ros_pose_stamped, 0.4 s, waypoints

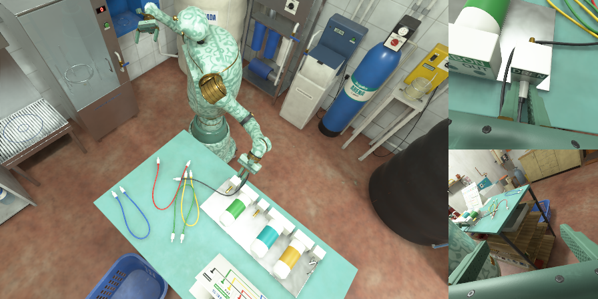R 330 -287 242, 33 89 -31, 86 -41 -29, 110. L 24 609 40, 56 36 -74, 52 -86 -2, 14. Base. Camera 356 1060 1186, -23 -47 -85, -95 29 9
right_pose: {position: {x: 0.3300, y: -0.2869, z: 0.2420}, orientation: {x: -0.726, y: -0.355, z: -0.425, w: 0.409}}
right_gripper: {position: 0.1100}
left_pose: {position: {x: 0.0244, y: 0.6086, z: 0.0399}, orientation: {x: -0.901, y: -0.247, z: -0.342, w: 0.107}}
left_gripper: {position: 0.0137}
base: {forward: 0.0000, left: 0.0000, turn_left: 0.000}

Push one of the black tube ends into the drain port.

right_pose: {position: {x: 0.3307, y: -0.2865, z: 0.2419}, orientation: {x: -0.726, y: -0.355, z: -0.424, w: 0.409}}
left_pose: {position: {x: 0.0322, y: 0.6131, z: 0.0383}, orientation: {x: -0.893, y: -0.246, z: -0.358, w: 0.114}}
left_gripper: {position: 0.0001}
base: {forward: -0.0001, left: -0.0001, turn_left: 0.001}
